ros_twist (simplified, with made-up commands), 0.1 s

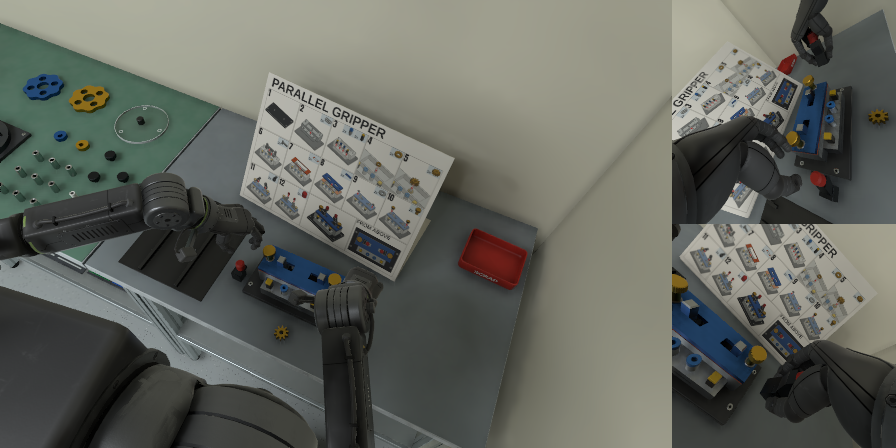R 408 -242 109, 1 0 -100, 99 -15 1, 17, tips 14 20 104, 20 49 105, 4 49 106, -8 35 47, -19 35 43. L 444 -10 122, 0 1 -100, -61 80 0, 30, tips 13 -19 104, 20 -61 105, 5 -61 105, -8 -34 55, -18 -33 50. Base. Camera 70 -265 876, 53 11 -84, 28 -96 6

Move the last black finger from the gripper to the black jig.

right_twist: {linear: {x: -0.004, y: -0.005, z: -0.183}, angular: {x: 0.00, y: 0.03, z: 0.00}}
right_gripper: {position: 0.002}
right_thumb: {thumb_x: -0.009, thumb_y: 0.003, thumb_z: -0.008}
right_index: {index_x: 0.000, index_y: 0.000, index_z: 0.000}
right_middle: {middle_x: 0.000, middle_y: 0.000, middle_z: 0.000}
right_ring: {ring_x: 0.000, ring_y: 0.000, ring_z: 0.000}
right_little: {little_x: 0.000, little_y: 0.000, little_z: 0.000}
left_twist: {linear: {x: 0.018, y: -0.037, z: -0.003}, angular: {x: 0.00, y: 0.03, z: -1.20}}
left_gripper: {position: 0.031}
left_thumb: {thumb_x: 0.000, thumb_y: 0.000, thumb_z: 0.000}
left_index: {index_x: 0.000, index_y: 0.000, index_z: 0.000}
left_middle: {middle_x: 0.000, middle_y: 0.000, middle_z: 0.000}
left_ring: {ring_x: 0.000, ring_y: 0.000, ring_z: 0.000}
left_little: {little_x: 0.000, little_y: 0.000, little_z: 0.000}
cmd_vel: {linear: {x: 0.000, y: 0.000}, angular: {z: 0.00}}
